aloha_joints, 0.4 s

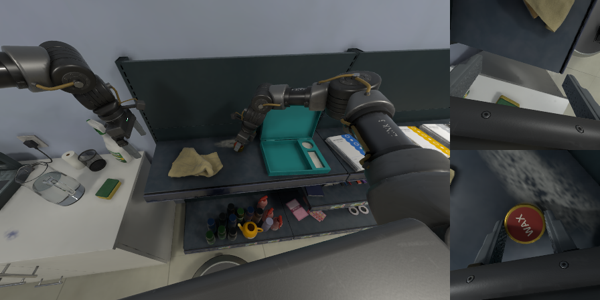R joints 92 29 -109 86 -58 1 98, 617 -199 31, 17 19 -97, 75 -66 0, 51. L joints 115 28 -119 91 -63 26 64, 579 211 173, 0 -17 -98, -100 2 0, 110. Torso joints 862. Base. Head -13 49. Camera 127 -17 580, 64 -14 -75, -22 -98 0
[2.000, 0.481, -2.082, 1.580, -1.097, 0.457, 1.111, 1.00, 1.612, 0.508, -1.903, 1.493, -1.004, 0.020, 1.715, 0.46, 0.862, 0.000, 0.000, 0.000, -0.218, 0.849]

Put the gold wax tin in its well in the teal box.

[2.001, 0.481, -2.081, 1.582, -1.097, 0.457, 1.112, 1.00, 1.704, 0.560, -1.853, 1.574, -1.100, 0.057, 1.782, 0.37, 0.862, 0.000, 0.000, 0.000, -0.217, 0.848]
